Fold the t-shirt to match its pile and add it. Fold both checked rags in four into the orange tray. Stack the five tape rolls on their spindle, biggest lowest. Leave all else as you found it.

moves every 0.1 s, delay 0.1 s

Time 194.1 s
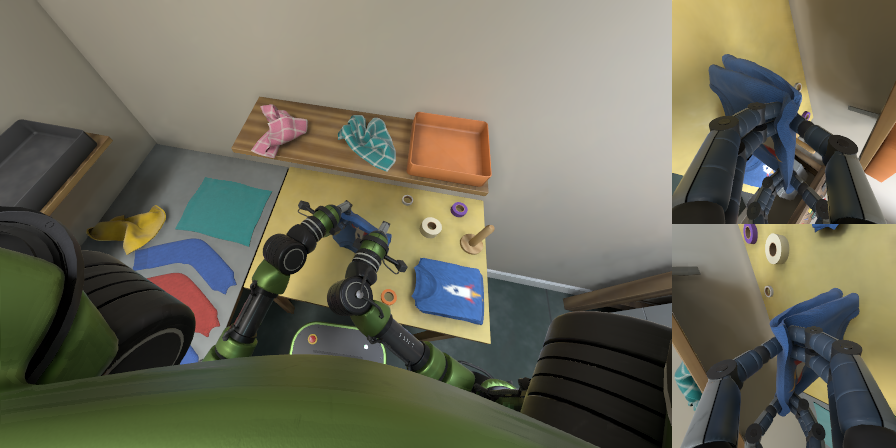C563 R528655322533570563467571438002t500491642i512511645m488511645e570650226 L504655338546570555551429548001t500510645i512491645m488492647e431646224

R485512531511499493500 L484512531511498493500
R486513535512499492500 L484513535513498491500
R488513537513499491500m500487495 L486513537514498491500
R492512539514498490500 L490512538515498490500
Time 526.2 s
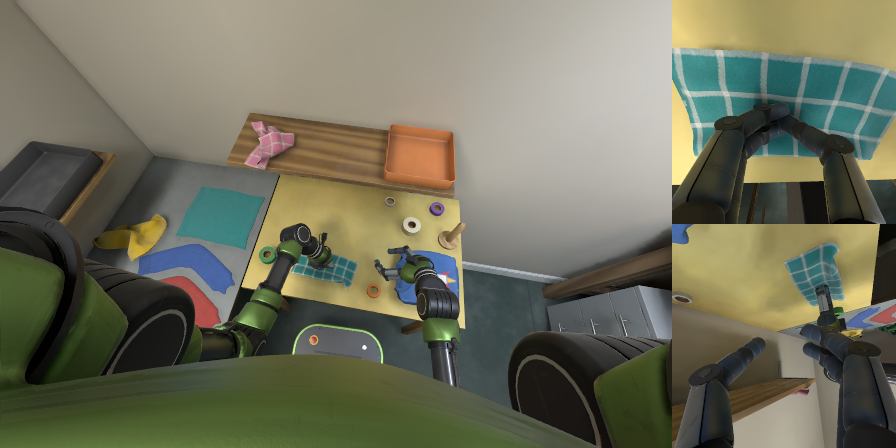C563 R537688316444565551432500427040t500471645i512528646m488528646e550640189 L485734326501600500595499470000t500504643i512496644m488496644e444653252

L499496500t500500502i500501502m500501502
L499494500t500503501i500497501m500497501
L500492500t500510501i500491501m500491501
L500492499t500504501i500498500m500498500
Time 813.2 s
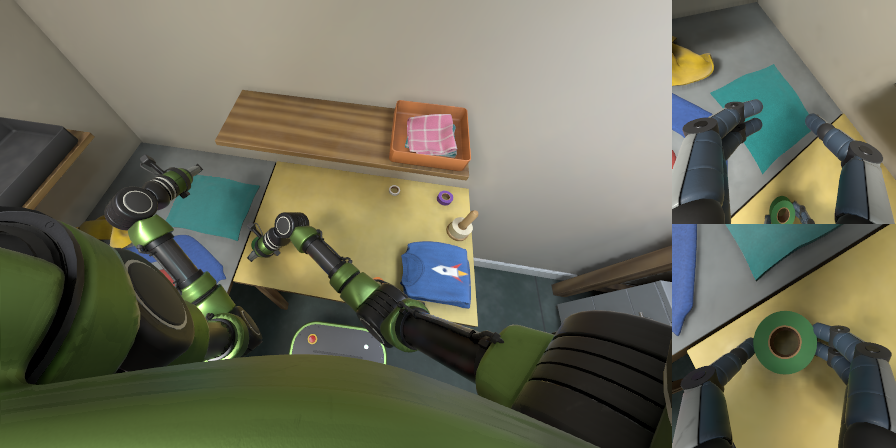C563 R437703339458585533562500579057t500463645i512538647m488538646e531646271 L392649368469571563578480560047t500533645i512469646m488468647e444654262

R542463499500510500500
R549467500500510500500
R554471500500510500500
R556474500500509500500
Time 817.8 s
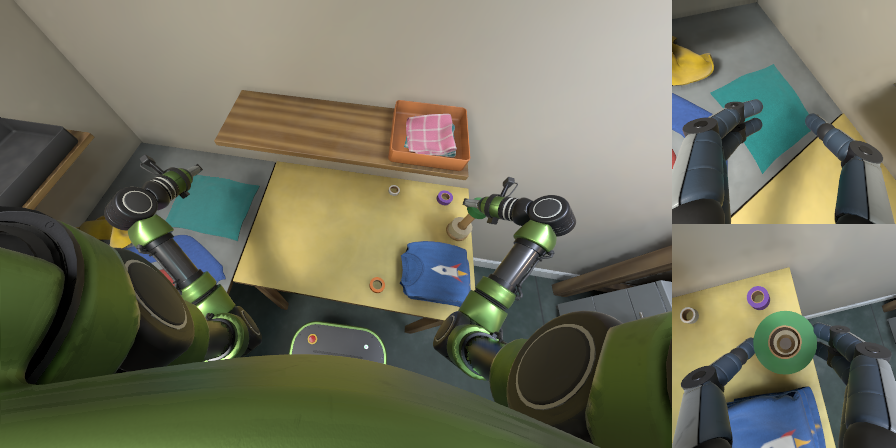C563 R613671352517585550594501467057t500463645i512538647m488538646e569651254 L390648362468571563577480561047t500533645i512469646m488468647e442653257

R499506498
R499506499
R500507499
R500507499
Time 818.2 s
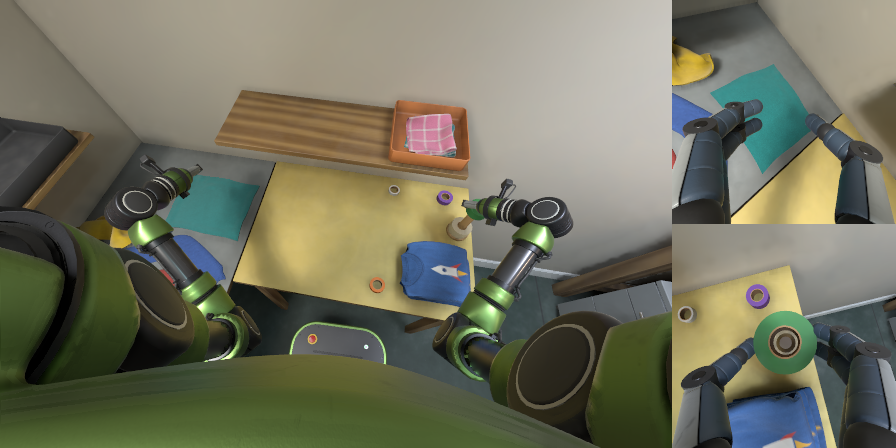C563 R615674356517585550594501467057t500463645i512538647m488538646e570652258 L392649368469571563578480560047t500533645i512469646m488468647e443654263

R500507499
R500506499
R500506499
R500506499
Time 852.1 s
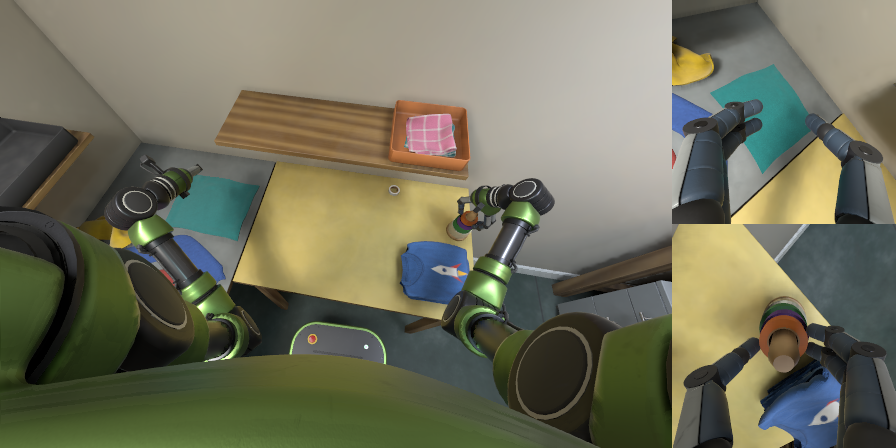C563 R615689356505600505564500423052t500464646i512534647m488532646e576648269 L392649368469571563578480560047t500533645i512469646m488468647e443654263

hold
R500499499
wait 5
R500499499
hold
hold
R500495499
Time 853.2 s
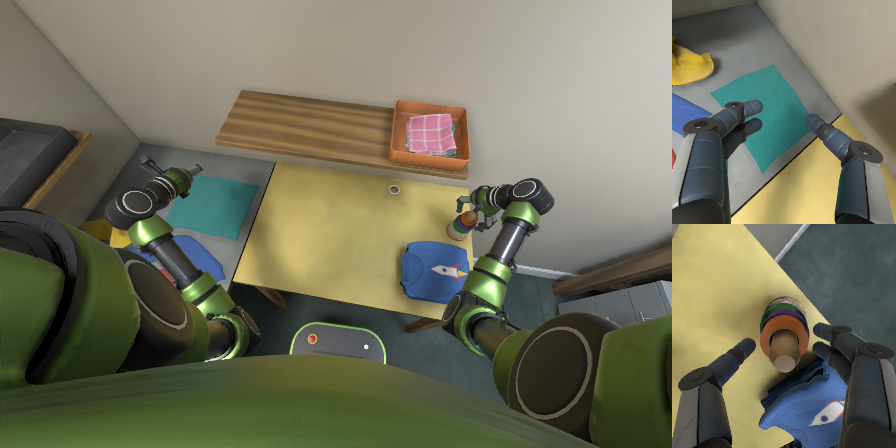C563 R615689356505600505564500423063t500459645i512540646m488540646e576648269 L392649368469571563578480560047t500533645i512469646m488468647e443654263

R499491498t500501500i500499500m500499500
R497485496
R493481493
R487481488502498497500
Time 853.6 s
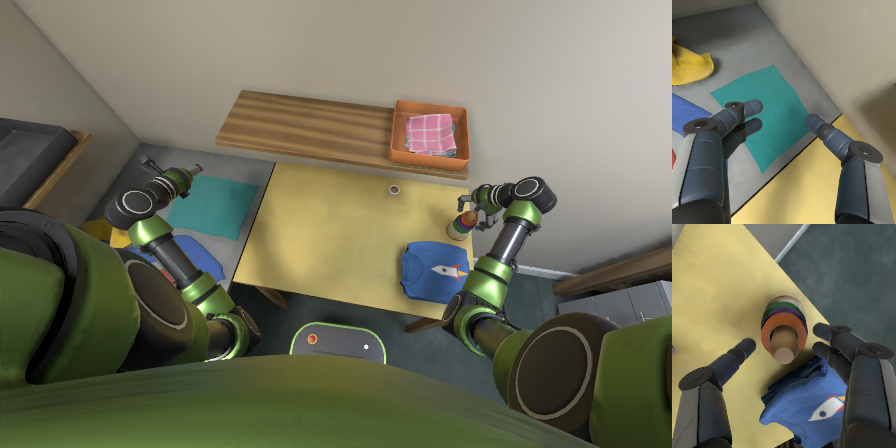C563 R614685355505600505564500423062t500460645i512539646m488539646e575649269 L392649368469571563578480560047t500533645i512469646m488468647e443654262

R480483483505496495500
R474488480506494493500
R469491480507494492500
R466497487508494492500
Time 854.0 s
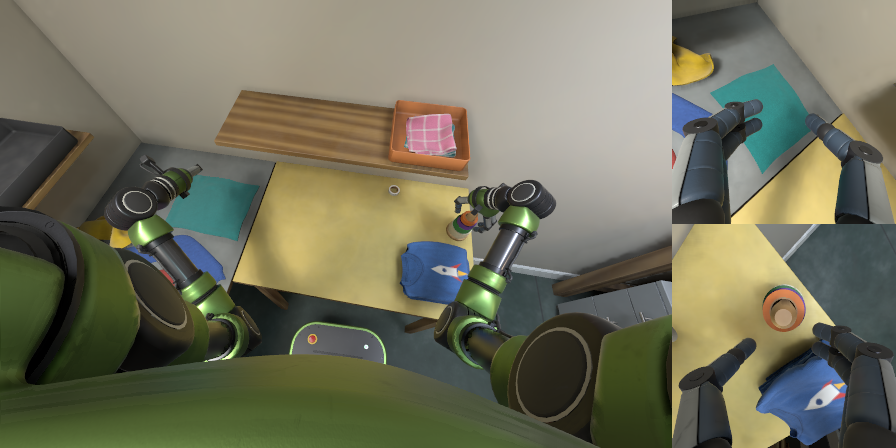C563 R606681350513598512568500427062t500460645i512539647m488539646e569652261 L392649367469571563578480560047t500533645i512469646m488468647e443654262

R465503495508495492500
R465509502508495492500
R466514505508496493500
R467517506508496494500
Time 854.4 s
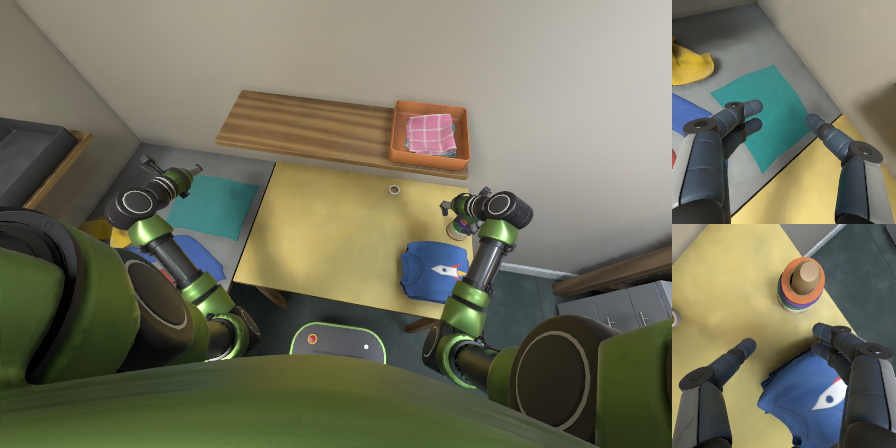C563 R594681346520596520572500431062t500460645i512539647m488539646e561652247 L390648362468571563577480561047t500533645i512469646m488468647e442653257

R468519507507496494500
R468519508507496494500
R468520509506497494500
R468519510505498496500
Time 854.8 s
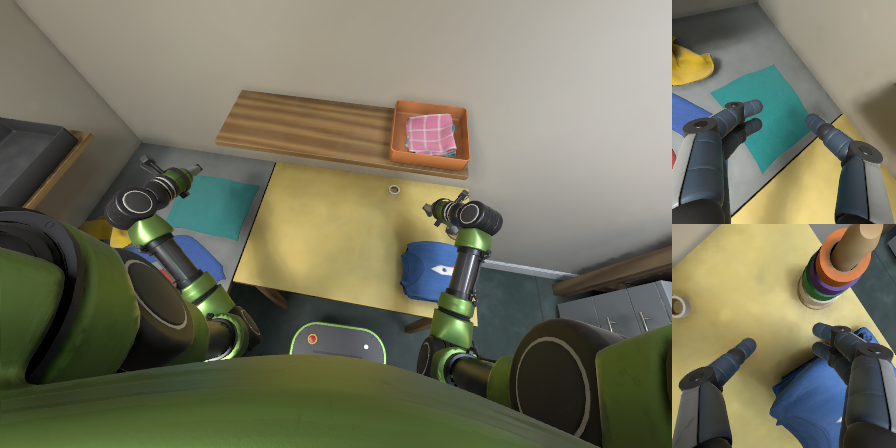C563 R583688349526592529575500434062t500460645i512539647m488539646e557653241 L390648362468571563577480561047t500533645i512469646m488468647e442653257

R469519512504499497500
R470518514502500499500
R471517517501501500500
R473516519500502501500
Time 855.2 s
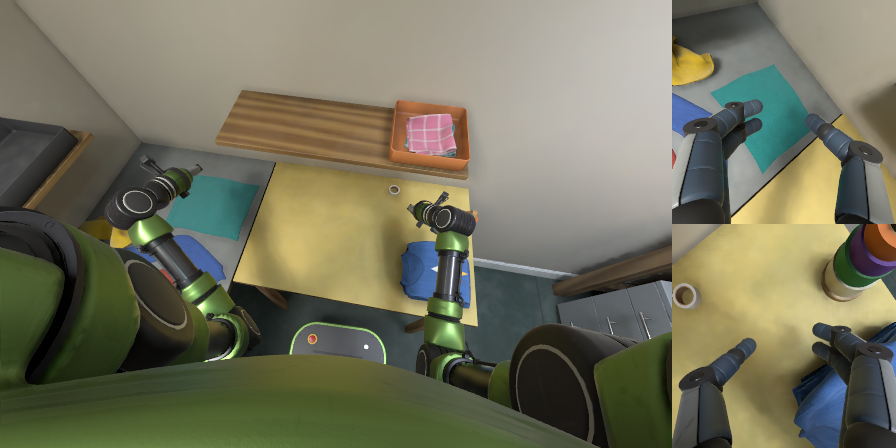C563 R574694354528591531575499434062t500460645i512539647m488539646e557653240 L390648362468571563577480561047t500533645i512469646m488468647e442653257

R473516520500503501500
R474516522500503501500
R475515523500502501500
R476514524499502501500
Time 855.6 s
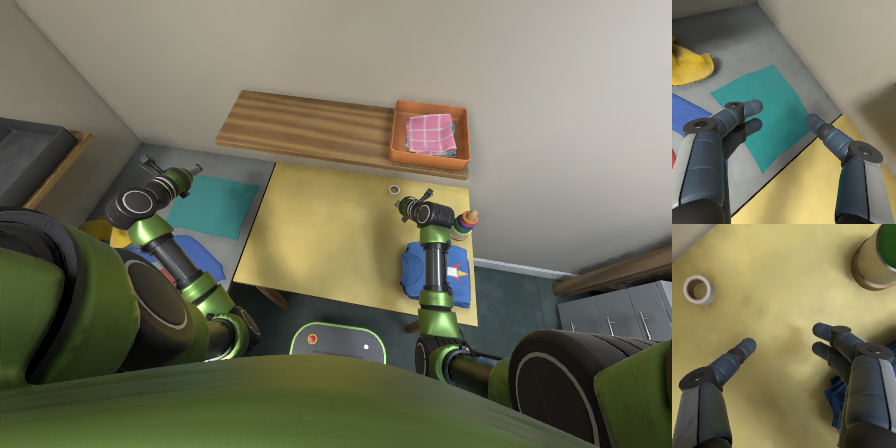C563 R566699361528592529573500432062t500460645i512539647m488539646e557653246 L390648362468571563577480561047t500533645i512469646m488468647e442653257

R476513525499503502500
R477512527497504503500
R477512527496505504500
R479511529495505505500
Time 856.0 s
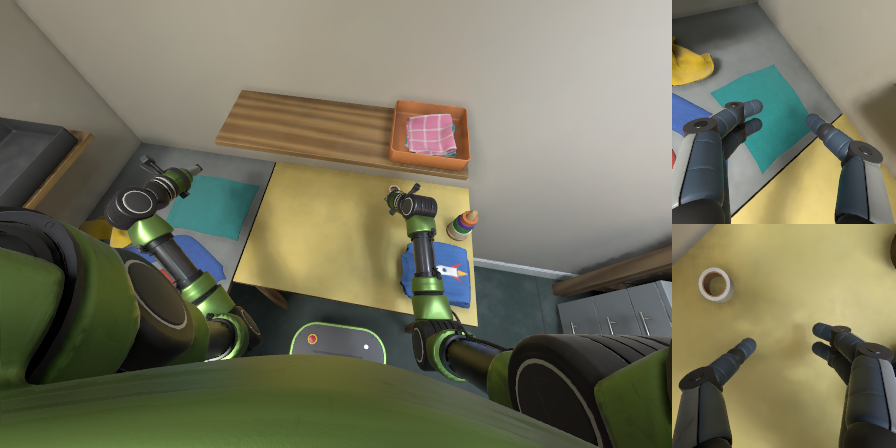C563 R558703369527593525570499429062t500460645i512539647m488539646e556651256 L390648362468571563577480561047t500533645i512469646m488468647e442653257

R480510530495505505500
R483509532494506506500
R486508533494507506500
R491506535493507507500
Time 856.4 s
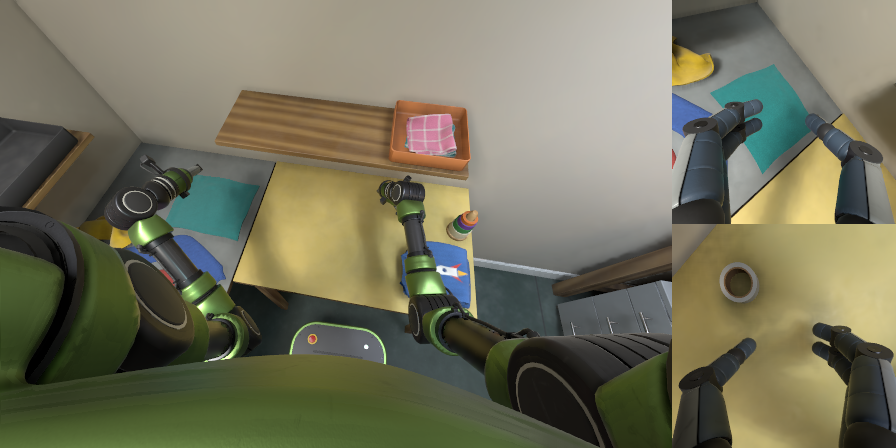C563 R554709384523596517565498424062t500460645i512539647m488539646e556648275 L392649368469571563578480560047t500533645i512469646m488468647e443654262

R497505536494506507500
R503503536494505507500
R510502534495505507500t500501500i500499500
R516501527496504506500
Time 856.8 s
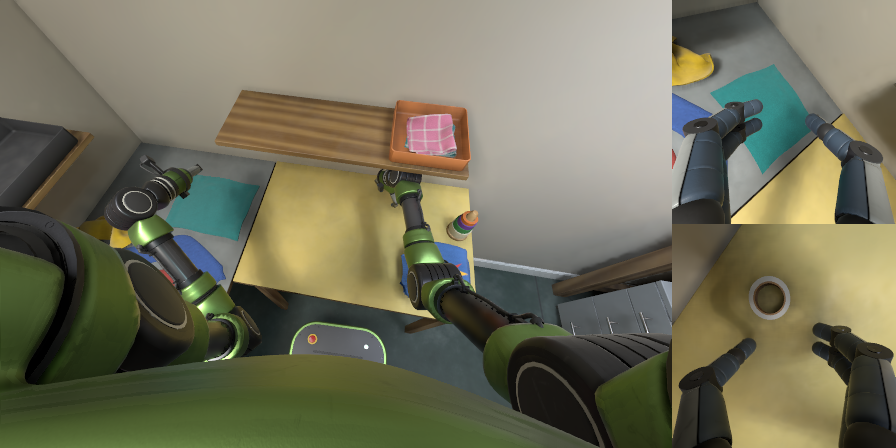C563 R554711396516598509560497420062t500460645i512539647m488539646e557640291 L392649368469571563578480560047t500533645i512469646m488468647e443654262

R519500520497503505500
R519500512
R515500507499501502500
R510500503
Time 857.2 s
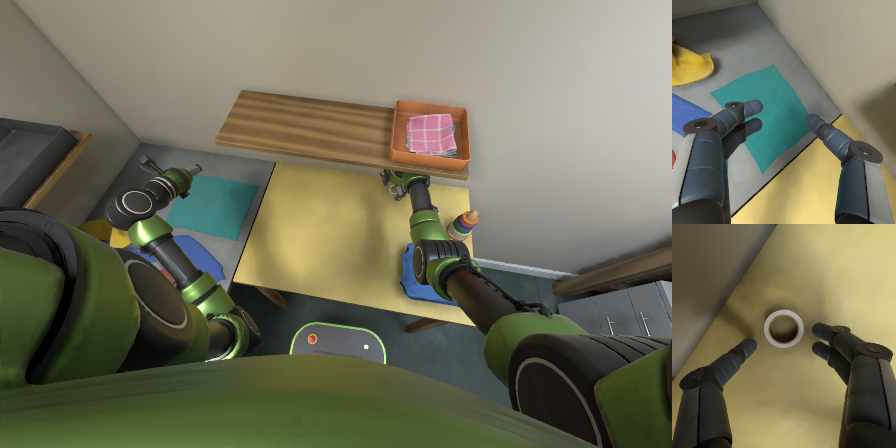C563 R560711401512599505558498418061t500461646i512538647m488539646e560635299 L392649367469571563578480560047t500533645i512469646m488468647e443654262

R505499501500500501500
hold
hold
hold
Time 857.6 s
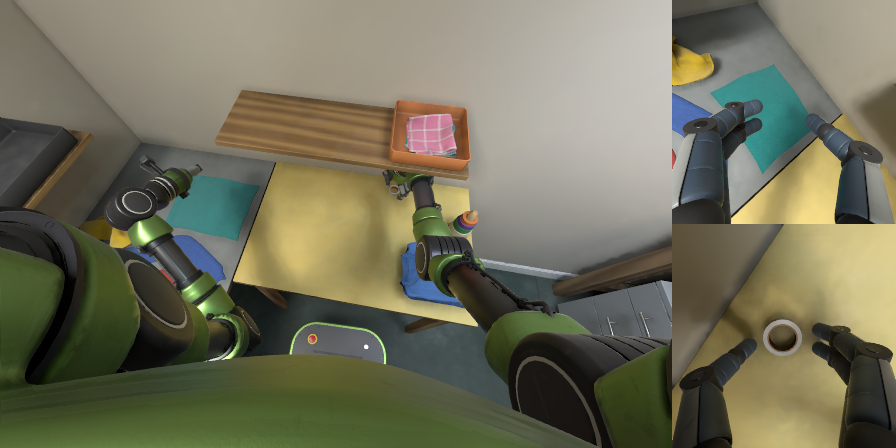C563 R561711402511599505558498418061t500461646i512538647m488539646e560634300 L392649367469571563578480560047t500533645i512469646m488468647e443654262

R500500500
R500502500t500504500i500497500m500497500
R500503500t500502500
R500502500t500505500i500496500m500496500
R500501500t500501500i500499500m500499500
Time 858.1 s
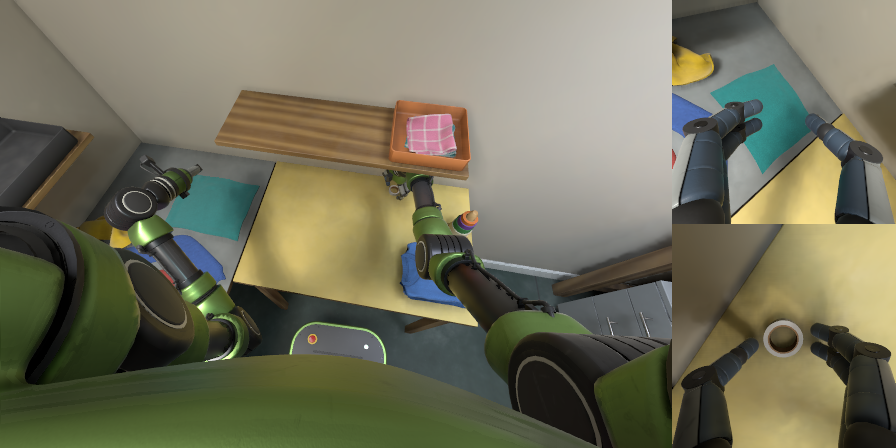C563 R561712402511599505558498418056t500463646i512536647m488536646e560633301 L392649367469571563578480560047t500533645i512469646m488468647e443654262

Rt500499500
Rt500498500
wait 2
Rt500504500i500496500m500496500
Rt500505500i500495500m500495500
hold
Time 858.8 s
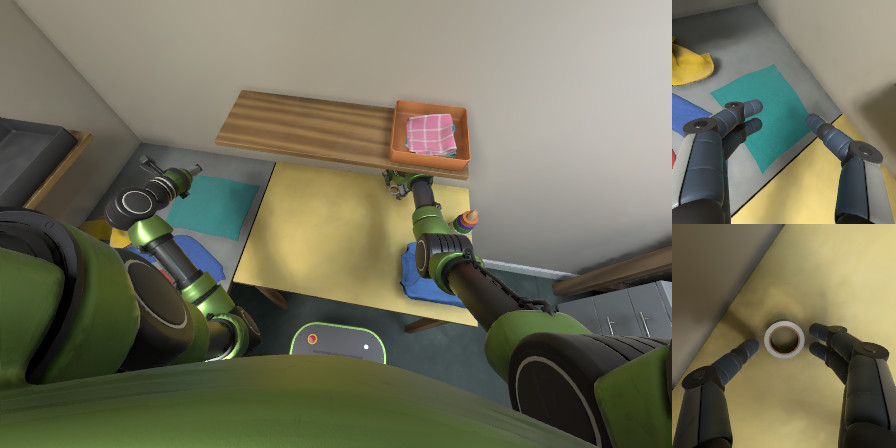C563 R561712402511599505558498418051t500465646i512533647m488534646e560633301 L392649367469571563578480560047t500533645i512469646m488468647e443654262

Rt500505500i500495500m500495500
Rt500505500i500495500m500495500
Rt500505500i500495500m500495500
Rt500505500i500495500m500495500
Rt500501500i500499500m500495500
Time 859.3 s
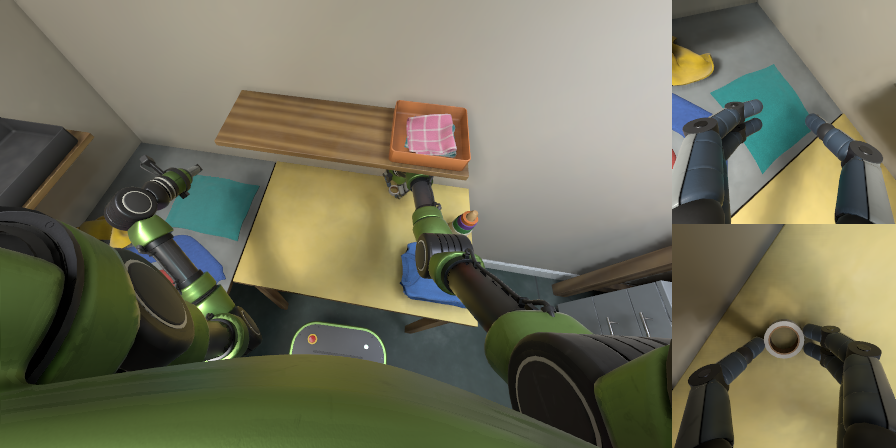C563 R561712402511599505558498418040t500471646i512528647m488528646e560633301 L392649367469571563578480560047t500533645i512469646m488468647e443654262

Rm500495500
Rm500499500
Rt500505499i500496499m500498500
Rt500510497i500493498m500495498
Rt500513497i500490498m500493498
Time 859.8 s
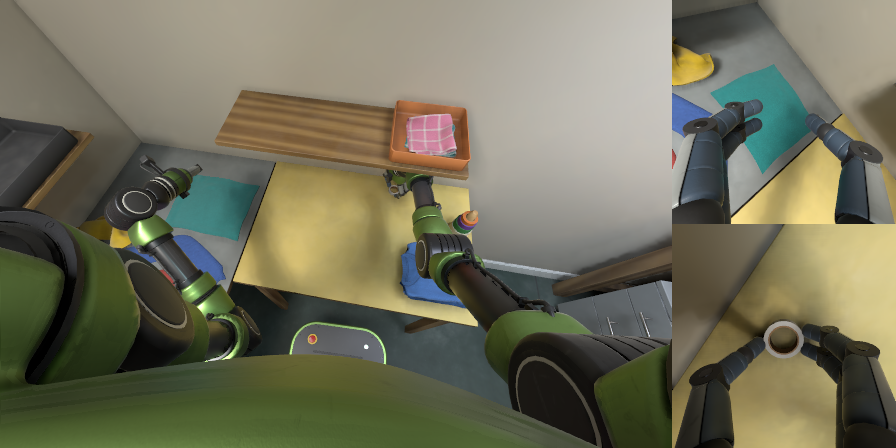C563 R561712402511599505558498418037t500472645i512527647m488525647e560633301 L392649367469571563578480560047t500533645i512469646m488468647e443654262

Rm500492498
hold
hold
R500497498
R499496496
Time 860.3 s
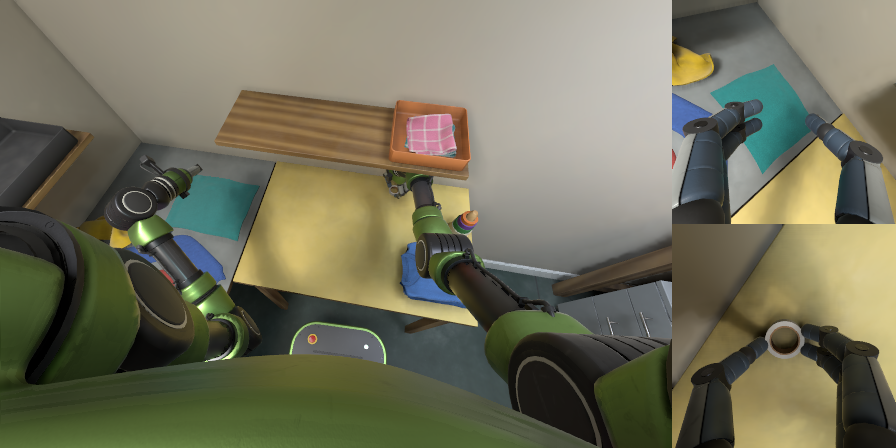C563 R561712402511599505558498418035t500474645i512527647m488525646e560633301 L392649367469571563578480560047t500533645i512469646m488468647e443654262

R498495492501499498500
R498495487503498497500
R498495480504497495500
R498495475504497495500
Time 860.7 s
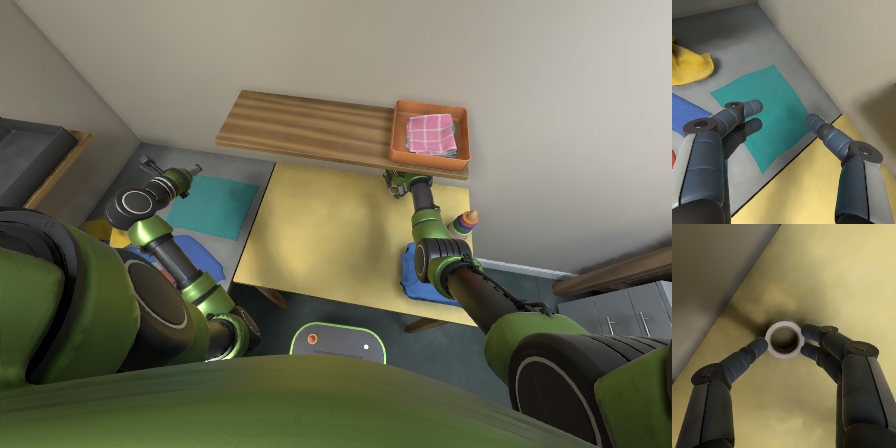C563 R560711400513599507559498419035t500474645i512527647m488525646e559638295 L392649367469571563578480560047t500533645i512469646m488468647e443654262

R498496472504497494500
R498496472504497495500
R499496471505497495500
R500495472505496495500
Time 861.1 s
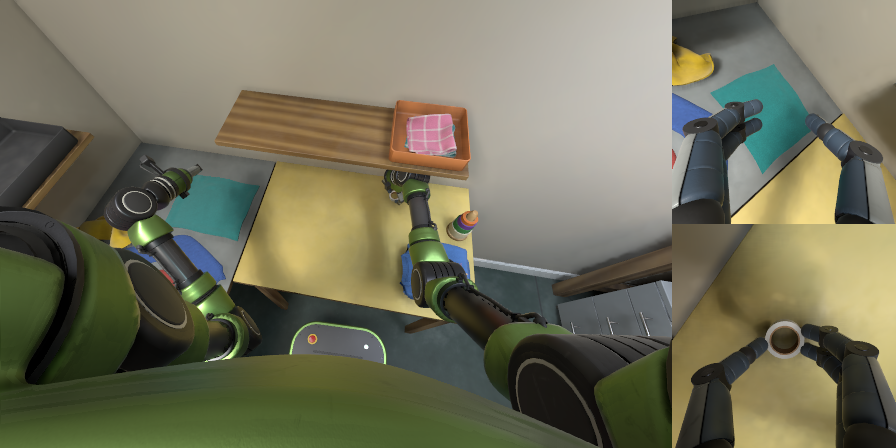C563 R559710392519597512561498421035t500474645i512527647m488525646e558645283 L392649367469571563578480560047t500533645i512469646m488468647e443654262

R503494472505495495500
R505492473504495495500
R506492473504496496500
R507491474504496496500
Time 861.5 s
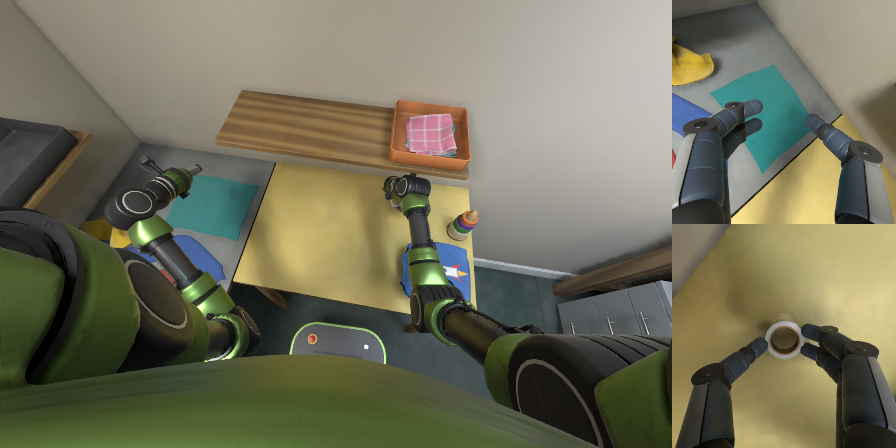C563 R560708383523595519565499424035t500474645i512527647m488525646e558650272 L392649367469571563578480560047t500533645i512469646m488468647e443654262

R508491474504496496500
R509490475503496496500
R510490475503496497500
R511489476502497498500
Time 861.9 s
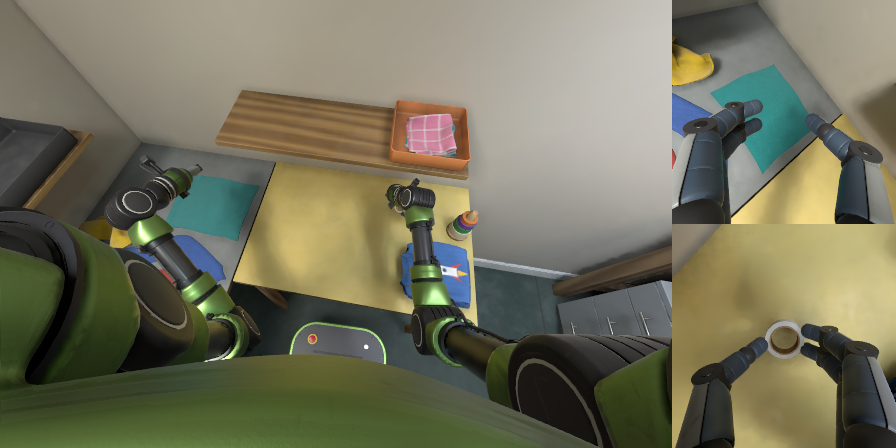C563 R563705375526594524569499427035t500474645i512527647m488525646e558652262 L392649368469571563578480560047t500533645i512469646m488468647e443654262

R513489477501497499500
R514489478
R515489479500498500500
R516489479500498500500
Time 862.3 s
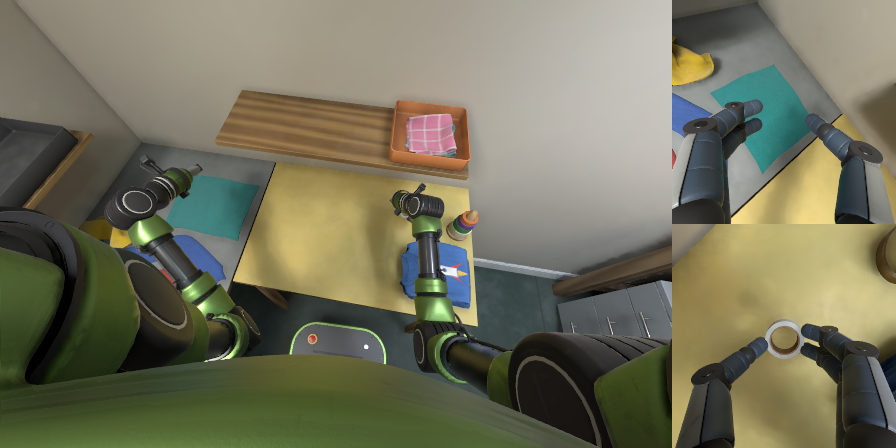C563 R564700363526593526571499430035t500474645i512527647m488525646e557652250 L390648362468571563577480561047t500533645i512469646m488468647e442653257

R517488480500498500500
R517488481500498499500
R516489484
R515490486500499500500
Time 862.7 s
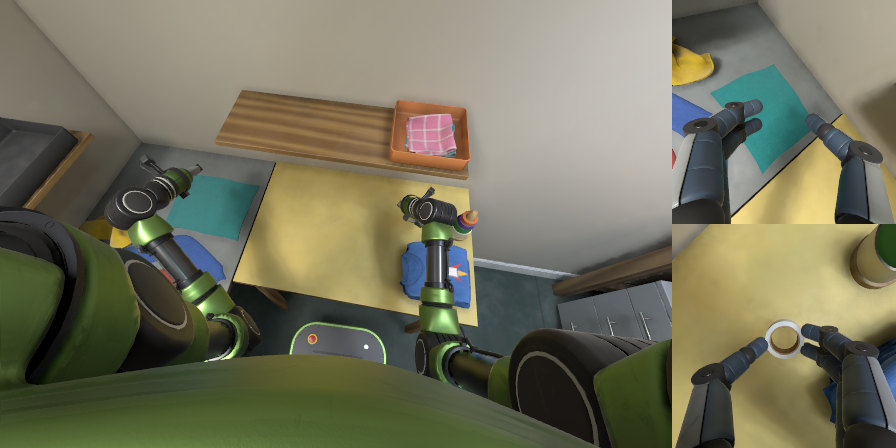C563 R569696357526593527573499432035t500474645i512527647m488525646e557653244 L390648362468571563577480561047t500533645i512469646m488468647e442653257

R512492489500499500500
R509494492
R505497495
hold
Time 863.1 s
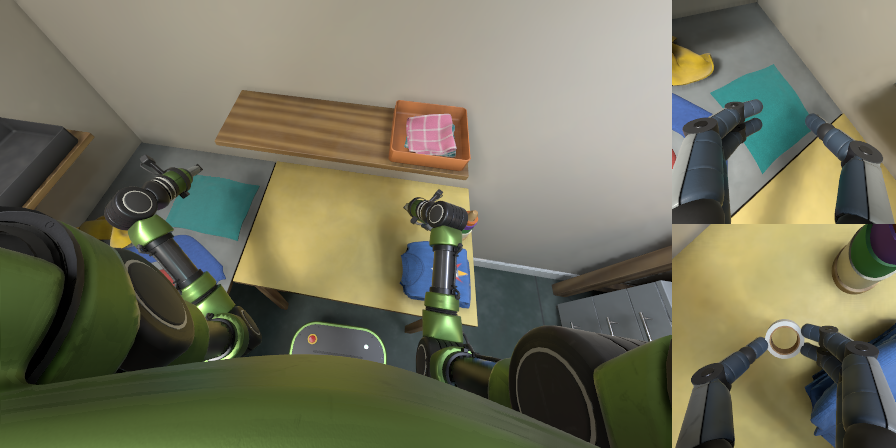C563 R573694354526593527574499432035t500474645i512527647m488525646e557653243 L390648362468571563577480561047t500533645i512469646m488468647e442653257

hold
hold
R502497497
R504494495499500501500
R507490491
